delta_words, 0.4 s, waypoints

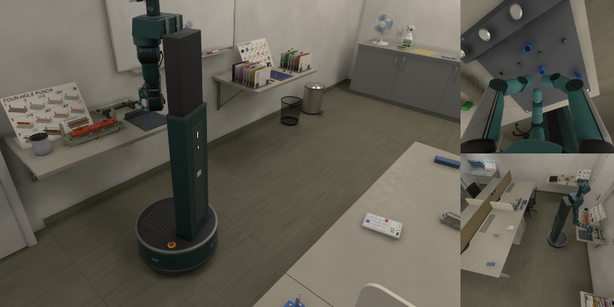R -531 883 2003, -1 100 0, 98 1 -20, 17, tips 0 -16 152, 14 8 152, -15 9 151. Base. Camera 950, 1 52 86, 100 -2 0

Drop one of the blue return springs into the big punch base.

R right 7 down 14 away 7 tipaway 0 open 1t500499501i500501501m499500500 B500500500
